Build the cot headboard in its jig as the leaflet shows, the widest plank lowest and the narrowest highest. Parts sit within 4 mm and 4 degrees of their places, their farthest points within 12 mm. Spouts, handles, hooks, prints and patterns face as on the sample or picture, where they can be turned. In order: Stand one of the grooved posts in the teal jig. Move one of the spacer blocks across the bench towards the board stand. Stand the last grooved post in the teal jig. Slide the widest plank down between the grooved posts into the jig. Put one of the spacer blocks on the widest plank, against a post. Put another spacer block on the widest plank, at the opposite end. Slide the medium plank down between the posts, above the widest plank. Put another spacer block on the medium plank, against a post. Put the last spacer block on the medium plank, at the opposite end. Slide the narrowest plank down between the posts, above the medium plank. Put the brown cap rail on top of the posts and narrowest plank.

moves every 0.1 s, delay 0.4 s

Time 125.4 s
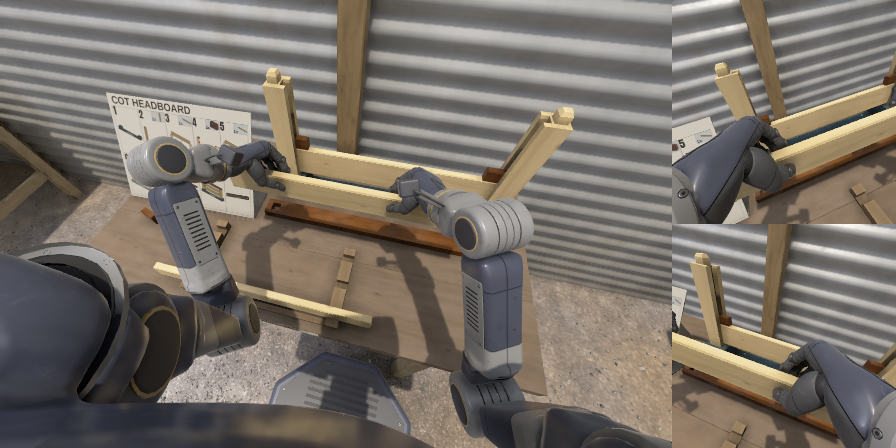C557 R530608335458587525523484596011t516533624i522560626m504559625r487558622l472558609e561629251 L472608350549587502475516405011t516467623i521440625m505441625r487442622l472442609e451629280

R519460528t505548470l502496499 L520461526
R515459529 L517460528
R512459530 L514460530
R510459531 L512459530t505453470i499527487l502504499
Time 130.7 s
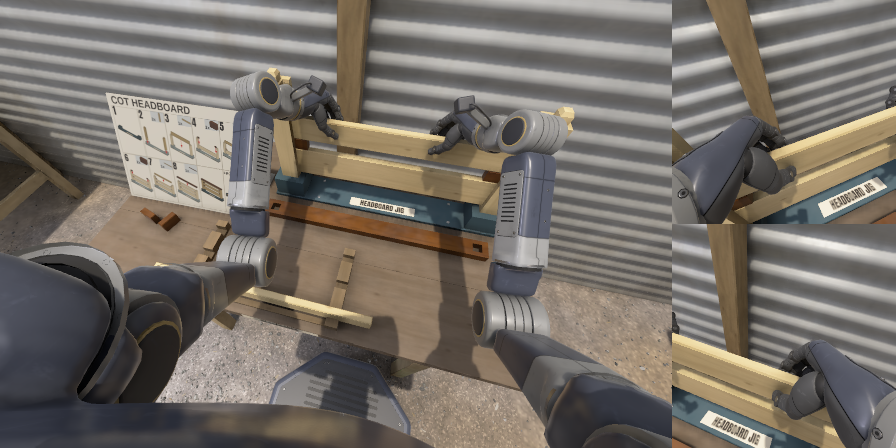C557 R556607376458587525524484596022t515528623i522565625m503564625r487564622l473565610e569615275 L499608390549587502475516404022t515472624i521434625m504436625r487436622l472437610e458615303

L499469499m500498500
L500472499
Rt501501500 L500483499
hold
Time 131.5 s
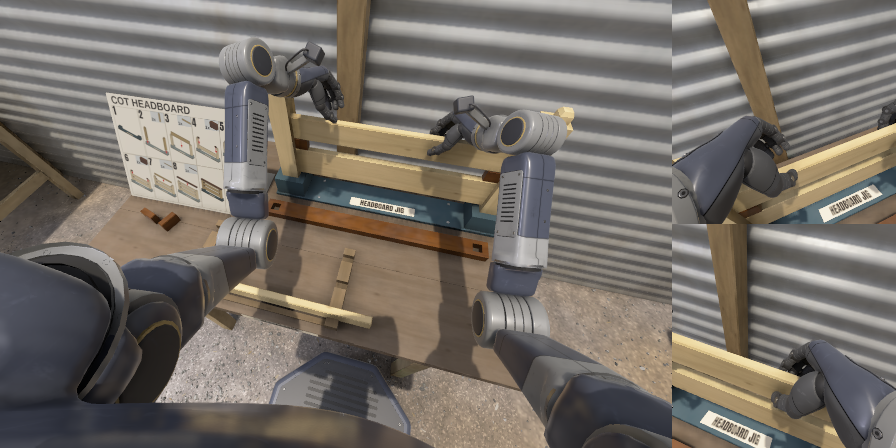C557 R556607376458587525525484596023t515528624i521566625m504566626r487567622l473568609e569615275 L498595390549587502476516404030t515476624i521430625m504430625r487430622l473427610e459609309

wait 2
Lt500502501i500498501
Lt500509502i501489502m500494501r501505497l500501499
Lt500521502i502479502m500482502r501519485l502514495
Lt500529499i502471499m501471501r502530464l505529481
Lt500527497i502478497m502472499r502523456l506530463
Li501487497m502482498r502509465l505516459
Lm501492498r501501484l502504473
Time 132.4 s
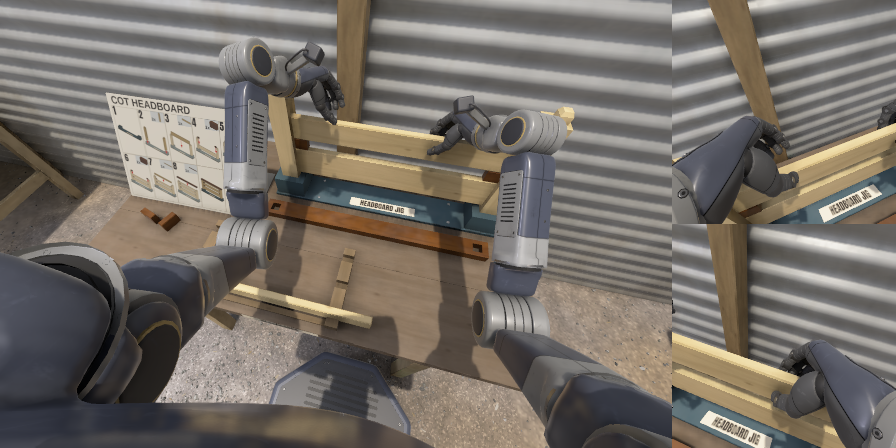C557 R556607376458587525525484596023t515528624i521566625m504566626r487567622l473568609e569615275 L498595390549587502475516404050t515486626i522418628m504423627r488438617l474432608e459609309

Lr500500496l500500490
Li500498499r500500498l500500498
R500494499t500496500i500504500m500504500r500504500l499504500e505497502 L497494500500499503500t500492501i500509501m500508500r500499496l499500497
R500485499 L493484502500498507500t500488501i500512500m500512500l500500497
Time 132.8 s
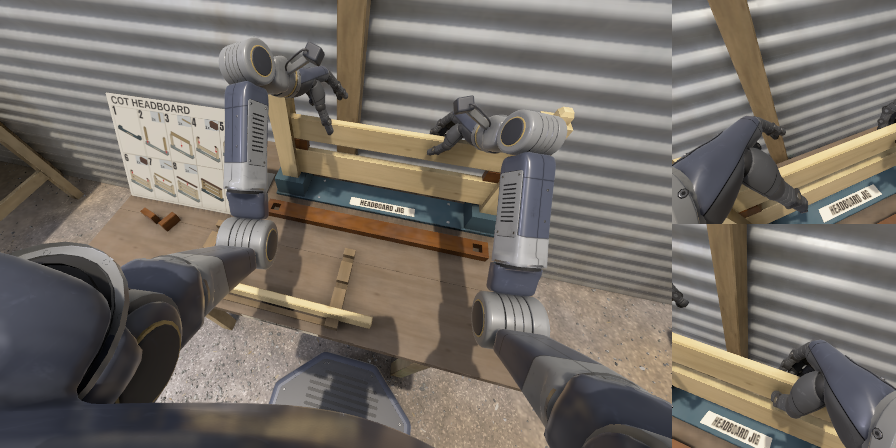C557 R556607376458587525525484596023t515528624i521566625m504566626r487567622l473568609e569615275 L498595390549587502476516404096t515512623i524396625m506395626r490461570l479461564e459609309

R500478499 L489473505501498511500t500486501i500510500m500512500
R500475498 L485465508501497515500t500487500i500510499m500512500
R500477498 L483460509500496518500t500487500i500512500m500512500
R500482499 L482457510500496518500t500487500i500512500m500512500
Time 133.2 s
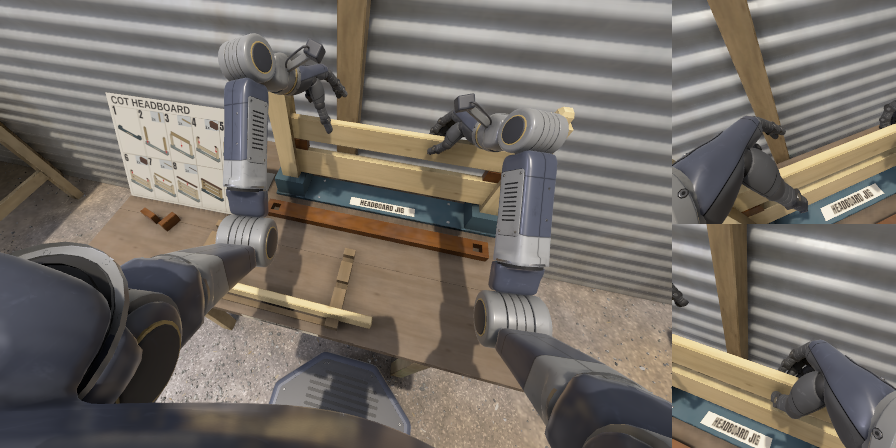C557 R556605376458587525525484596028t515525624i522569625m504569626r487570622l472571609e571613276 L497592391545589502476515404087t515505624i523404626m506401625r490460567l479461560e459607312

R500489499 L482457510501496518500t500488500i500512500m500512500
L482458510501496518500t500495500i500503500m500502500
L482460509501496519500t502478496i499511499m500510498r500500498l500499498
L480462508501497519500t500498500i500502500m500504500r499500500l500499500
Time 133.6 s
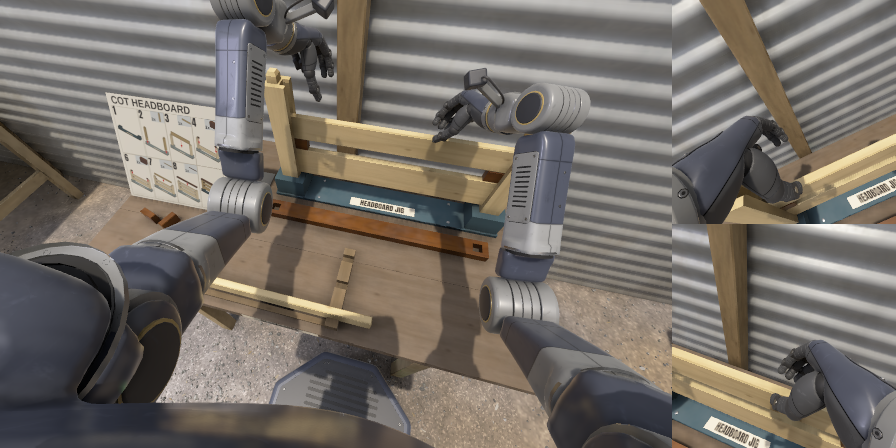C557 R556595376458587525525484596031t515524624i522570625m504570626r487571622l472572609e572609281 L489576395521598504478509403056t515489624i523418625m506417625r490460566l479461560e457590323

L476467507501497518500t501484497i500511499m500511498r500500499l500500499
L470473505501497518500t499508501i501497500m500499501r500500501l500501501
L463485500501499518500
L457500495502501516500
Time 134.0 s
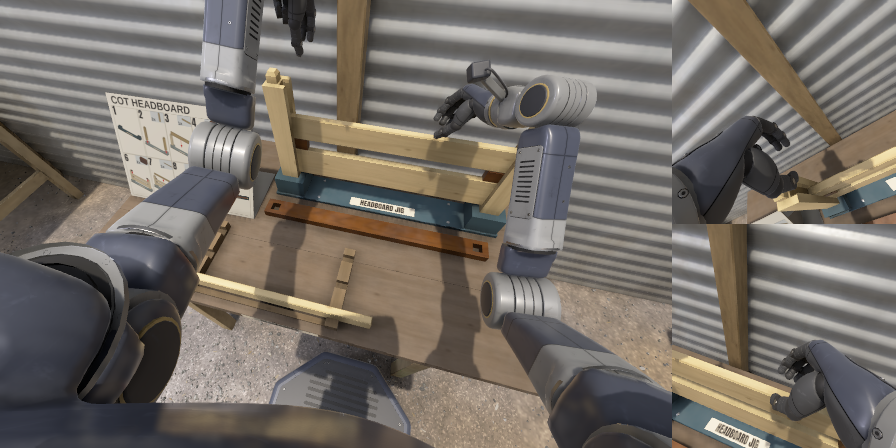C557 R556594376458587525525484596031t515524624i522570625m504570626r487571622l472572609e572609281 L479558400493600506482504402029t516472623i523428625m506427624r490460565l479460559e456569329

L455515491502502513500
L456526488501503509500
L460532486501503505500e468538489
L463535484501503503500
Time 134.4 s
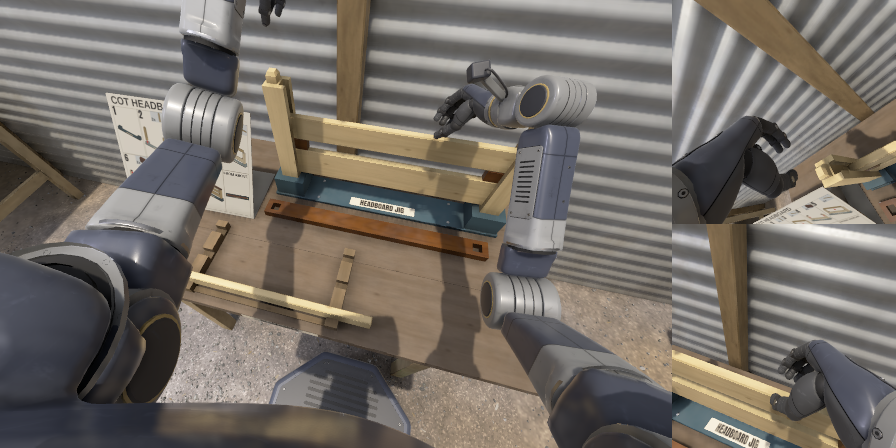C557 R556594376458587525525484596031t515524624i522570625m504570626r487571622l472572609e572609281 L462552400467594507483501401038t515479624i524426625m506426625r490460566l478461559e450563330

L465537484500504502500
L466538484500504502500
L465537484501504502500
L465537484501504502500
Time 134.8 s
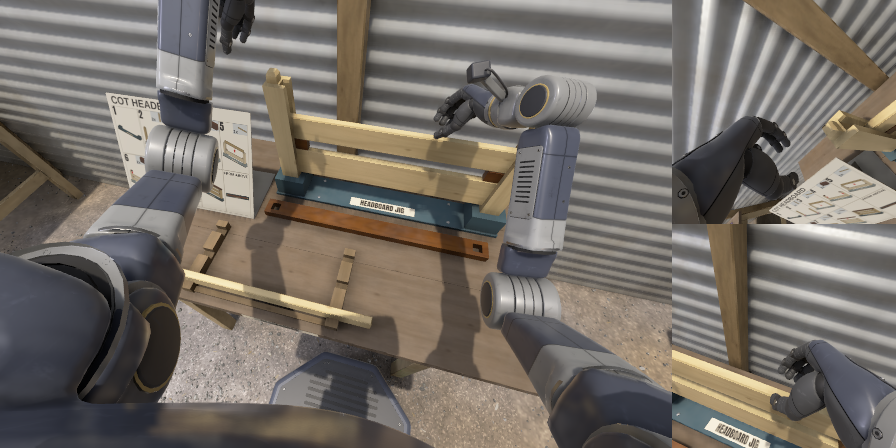C557 R556595376458587525525484596031t515524624i522570625m504570626r487571622l472572609e572609281 L444565395458590510478501402039t515480624i524425625m506426625r490460566l478461560e436580325

R500499499 L465537484500504502500
L465537484500504502500
L465537484501504502500
L465538484501504502500
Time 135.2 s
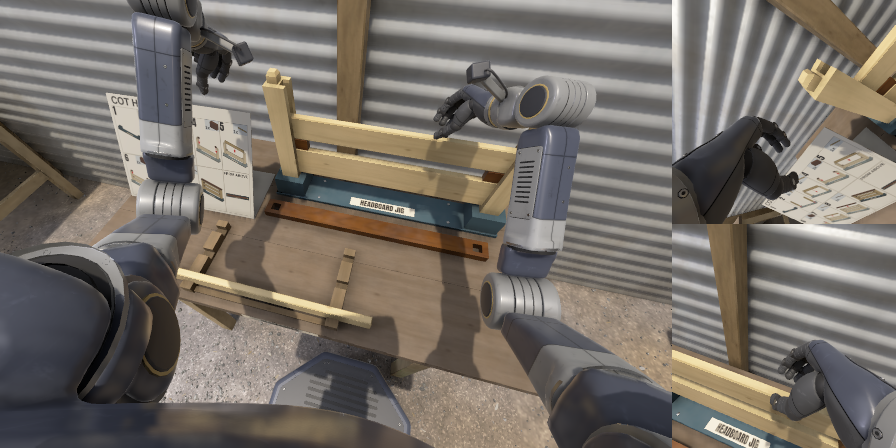C557 R556595376458587525525484596031t515524624i522570625m504570626r487571622l472572609e572609281 L430580389457589514473502404039t515480624i524425625m506426625r490460566l478461560e429593317

L466538485500504502500
L466537485500504502500
L465536484501504502500
L465537484501504502500
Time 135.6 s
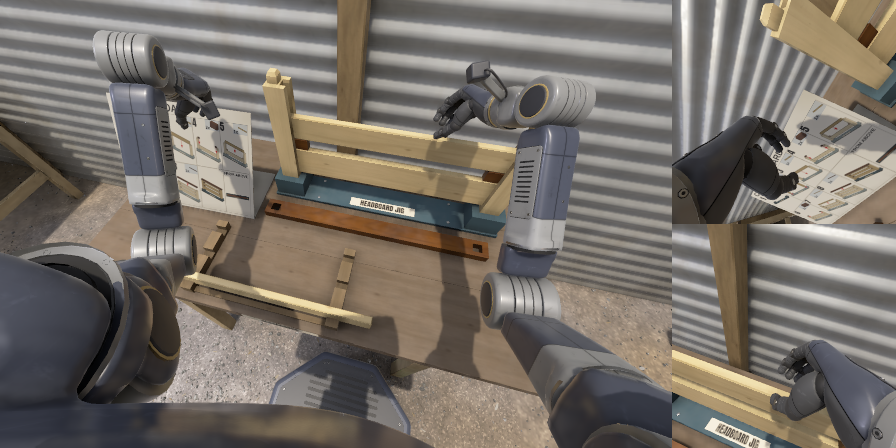C557 R556595376458587525525484596031t515524624i522570625m504570626r487571622l472572609e572609281 L415597383455588517467501406039t515480624i524425625m506426625r490460566l478461560e424608303

L465537484501504502500
L465537484501504502500
L466537484501504502500
L466538484501504503500
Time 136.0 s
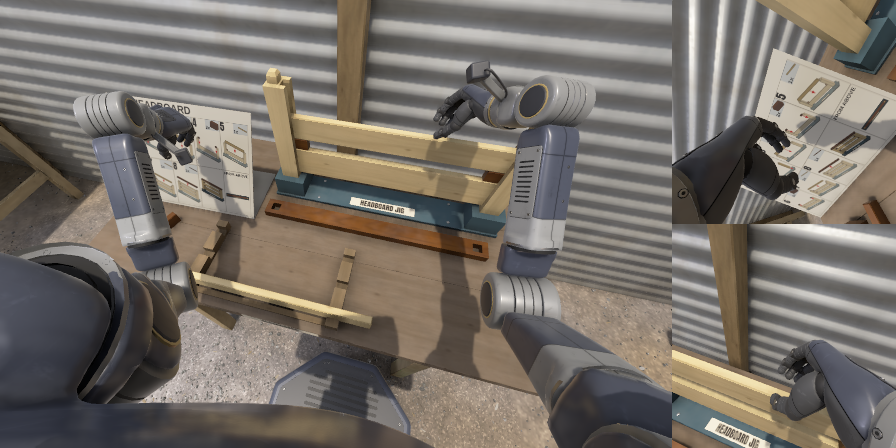C557 R556594376458587525525484596031t515524624i522570625m504570626r487571622l472572609e572609281 L397616376454586521460501408039t515480624i524425625m506426625r490460566l478461560e423620286

L465538484501504503500
L465537485500504502500
L467534486500504502500
L471530486501503502500
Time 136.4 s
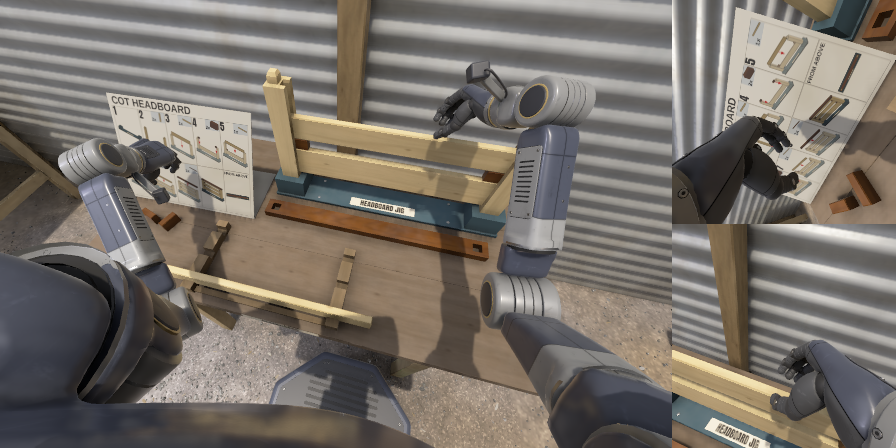C557 R556595376458587525525484596031t515524624i522570625m504570626r487571622l472572609e572609281 L382633369452584525454501411039t515480624i524425625m506426625r490460566l478461560e425625276

L478524489501502502500
L485516492500502501500
L491508495
hold
